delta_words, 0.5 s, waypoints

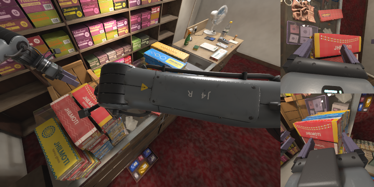R -141 398 247, -35 88 31, 66 47 -59, 94. L -361 405 424, 59 80 9, 56 -33 -76, 94. Base. Camera 794, 0 77 64, 100 0 0

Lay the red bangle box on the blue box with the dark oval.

R right 1 away 1 L right 1 away 1 tipaway 0 B493505499
